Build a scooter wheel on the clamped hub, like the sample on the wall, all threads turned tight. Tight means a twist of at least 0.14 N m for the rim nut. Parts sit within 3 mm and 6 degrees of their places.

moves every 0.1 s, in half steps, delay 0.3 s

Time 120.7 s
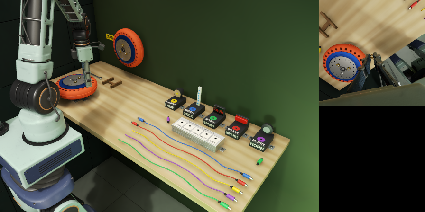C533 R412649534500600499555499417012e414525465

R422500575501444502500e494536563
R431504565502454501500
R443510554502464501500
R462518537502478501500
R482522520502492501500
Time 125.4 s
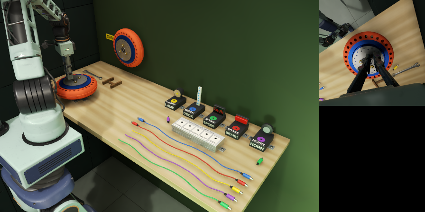C533 R385655559500600500461500592012e380539484

R500504500498618499500
R500504500499608498500
R500504500501570498500
R500504500500528500500
hold
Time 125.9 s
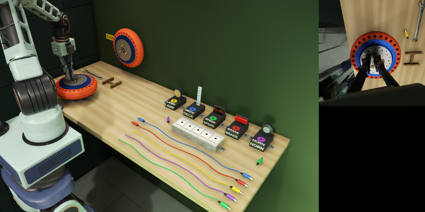C533 R385655559499600500564500577012e370542483

hold
R500500500
hold
hold
hold
R500500500500500500510
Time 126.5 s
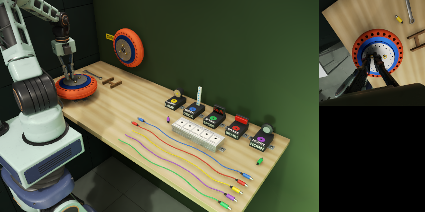C533 R385655559500600500579500561012e369543483

R500500500500500500509
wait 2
R500500500500482500500
R500502500500438500500
R500502500500400500500
R500500500500386500500
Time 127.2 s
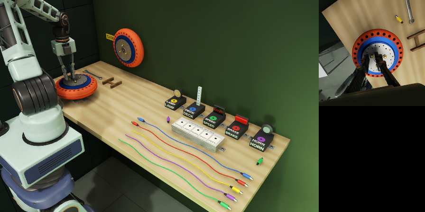C533 R385655559500600500578500563021e369543483

R500500500500384500500
R500500500502384501500
R500500500500384500500
R500500500500384500500
R500500500500386500500e526494503
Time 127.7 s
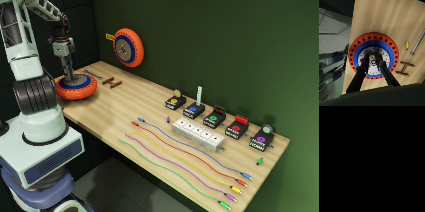C533 R385655559500600500484500599021e379539484

R500500500500384500500
R500500500499384502500
R502500501499384502500
R502500501500386500500
R498500499500384500500
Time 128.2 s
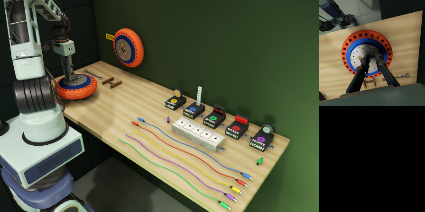C533 R385655559500600500409500541021e387537485

R498500499500384500500
R500500500500384500500e525498501
R500500500499386502500
R500500500499384502500
R502500501502386501500
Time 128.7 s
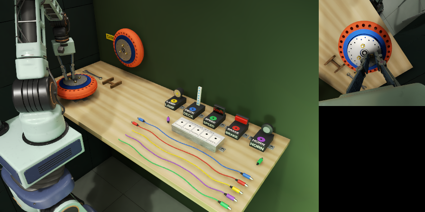C533 R385655559500600500421500438021e395537486

R501502498502386501500
R498500499500384500500
R500500500500384500500
R500500500500382500500e526506505
R501500498500384500500
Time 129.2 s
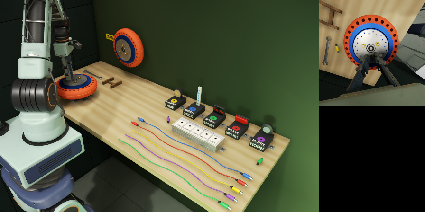C533 R385655558500600500518500402021e404538487

R500500500500402500479
R502502501500448500500
hold
R500500500
hold
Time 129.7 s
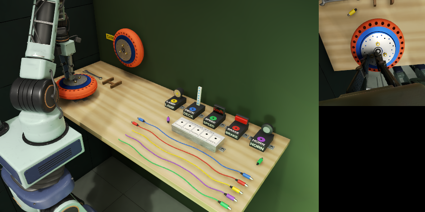C533 R385655559500600500592500462013e411539489

hold
R500500500500518500500
R500500500500562500500
R500500500500600500500
R500500500500614500500
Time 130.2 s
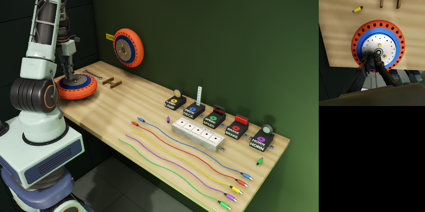C533 R385655559500600500592500461012e410539489

R500500500500616500500
R500500500500614500500
R500500500500614500500e464496494
R500500500500616500500
R500500500500616500500
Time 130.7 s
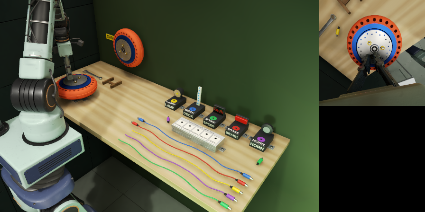C533 R385655559500600500522500402012e403537487

R500500500500618500500
R500500500498614499500
R500500500498616499500
R500500500500616500500
R500500500500616500500e464502496
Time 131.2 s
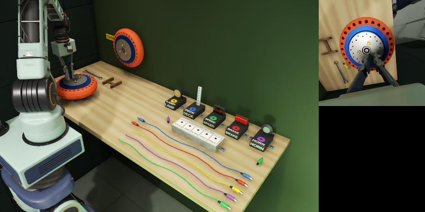C533 R385656559500600500424500435012e394537486

R500500500498616499500
R500500500498616499500
R500500500500618500500
R500500500501616498500
R500500500499616498500
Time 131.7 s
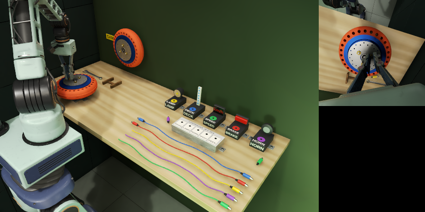C533 R385656559500600500407500538012e386538485

R500500500498616499500
R500500500500618500500e461512497
R500500500500614500500
R500500500498616499500
R500500500498616499500
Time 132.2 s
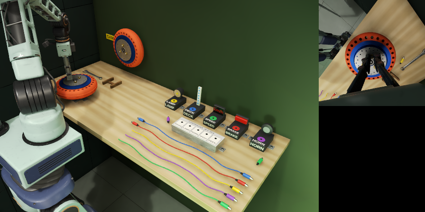C533 R385656559499600500492500600012e377540484

R500500500501598498500
R500500500501552498500
R500500500500518500500
hold
hold
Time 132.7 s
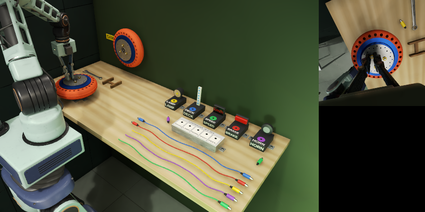C533 R385656559500600500577500563012e369543483

R500500500500498500510
R500500500500498500509
hold
hold
R500500500500482500500
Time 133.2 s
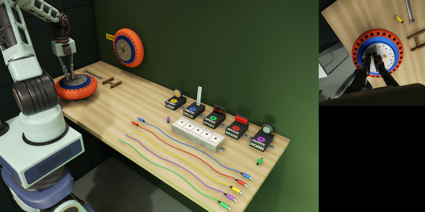C533 R385656559500600500579500561019e369543483

R500500500500438500500
R500500500500400500500
R502500501500386500500e528490504
R500500500500386500500
R500500500500384500500
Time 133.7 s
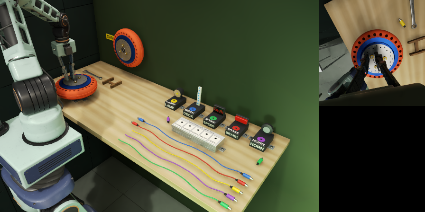C533 R385656558500600500547500588021e373541484

R500500500500384500500
R500498500500384500500
R500498500500384500500
R500500500499384502500
R500500500499384502500
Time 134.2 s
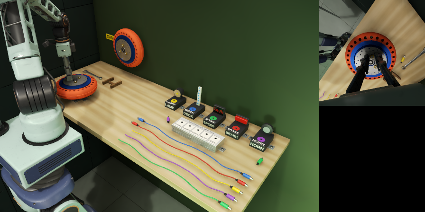C533 R385656559500600500444500583021e382538484

R500500500502384501500
R500500500502384501500e524496503
R500500500500384500500
R500502500500384500500
R500500500500384500500
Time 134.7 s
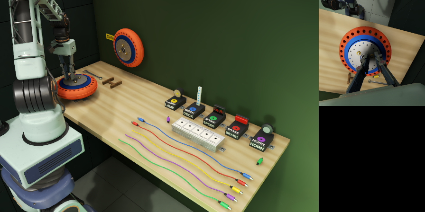C533 R385656559500600500400500499021e390537485

R500500500500384500500
R500500500500384500500
R500500500500386500500
R500500500500384500500
R500500500500384500500
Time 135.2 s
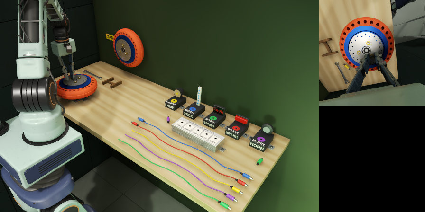C533 R385656559500600500464500407021e399537487

R500500500499384502500e526504503
R500500500499384502500
R501502498500386500500
R501502498502404501479
R500500500500446500500
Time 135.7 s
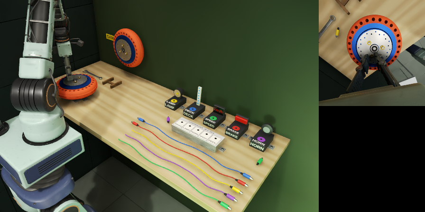C533 R385656559500600500558500419021e407538488

R500500500500484500500
R500500500
hold
hold
R500500500500520500500
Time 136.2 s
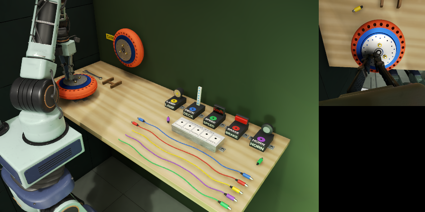C533 R385656559500600500593500463013e411539489

R500500500500564500500
R500500500500600500500
R500500500500614500500
R500500500500616500500
R500500500500614500500
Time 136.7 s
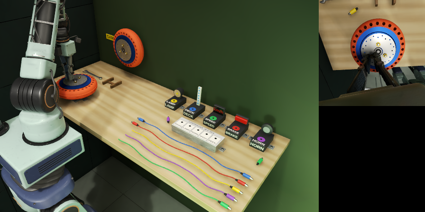C533 R385656559500600500577500436012e408538488

R500500500498614499500
R500500500498616499500e464498496
R500500500500616500500
R500500500500618500500
R500500500498616499500
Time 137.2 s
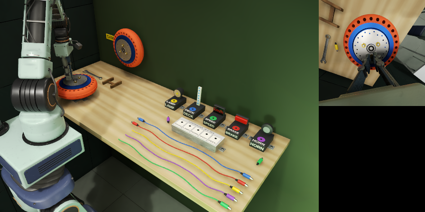C533 R385656559500600500479500402012e399537487

R500500500498616499500
R500500500498614499500
R500500500498616499500
R500500500500618500500e462504495
R500500500500616500500
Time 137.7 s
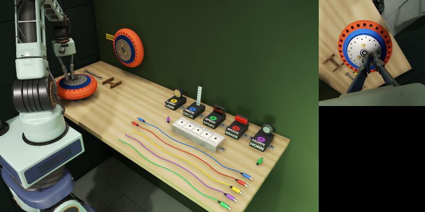C533 R385656559500600500404500473012e391537486

R500500500498616499500
R500500500498616499500
R500500500500614500500
R500500500501618498500
R500500500499618498500
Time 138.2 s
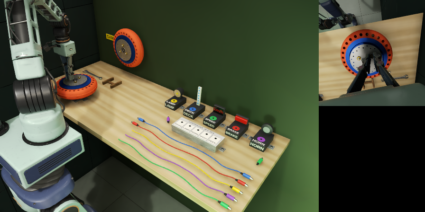C533 R385656559499600500432500573012e382539485

R500500500498616499500
R500500500500616500500e459516497
R499500502500616500500
R499500502500598500500
R499500502501552498500
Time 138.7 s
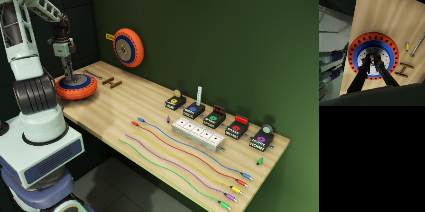C533 R385656559499600500534500594012e373541484

hold
R499500502500502500500
hold
R499500502500498500510
R499500502500498500509
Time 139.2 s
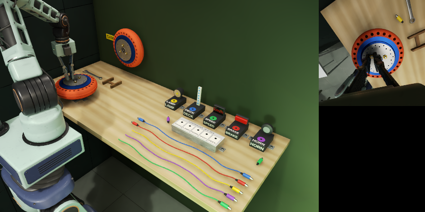C533 R385656558500600500580500561012e368543483

hold
hold
R501500498500482500500
R501500498500436500500
R500500500500400500500
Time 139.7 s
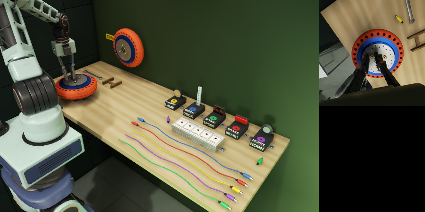C533 R385656559500600500579500561021e368543484

R500498500500386500500
R500500500500386500500
R500500500500384500500
R500500500500382500500e530492504
R500498500499384502500
